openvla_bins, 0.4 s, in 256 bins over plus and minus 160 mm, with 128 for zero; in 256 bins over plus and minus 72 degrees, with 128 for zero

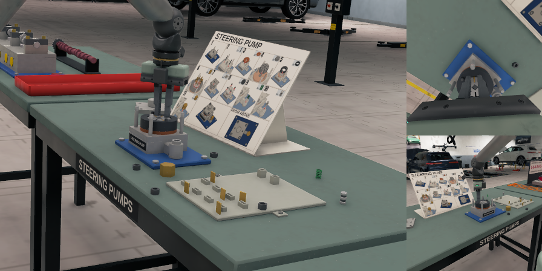R -103 -61 1672, -8 97 24, 96 14 -23, 14. Base. Camera 460, 7 -96 -25

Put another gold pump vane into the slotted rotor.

141 114 97 129 124 127 33 128 128 128
